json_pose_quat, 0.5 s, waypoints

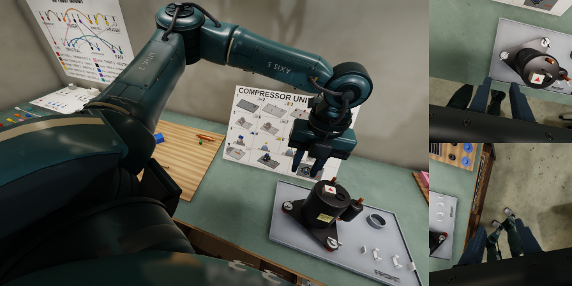R 366 -329 278, -1 0 -100, -57 -82 0, 48. L 435 130 223, 0 -1 -100, 44 -90 1, 31. Base. Head 48 41. Camera 85 63 554, 50 56 -66, 75 -67 0
{"right": {"position": [0.366, -0.329, 0.278], "rotation": [0.001, 0.954, -0.301, -0.004], "gripper": 0.048}, "left": {"position": [0.435, 0.130, 0.223], "rotation": [0.003, 0.974, 0.225, 0.002], "gripper": 0.031}, "base": [0.000, 0.000, 0.000], "head": [0.843, 0.721]}

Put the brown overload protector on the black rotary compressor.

{"left": {"position": [0.334, 0.291, 0.198], "rotation": [0.000, 0.976, 0.216, 0.004]}}
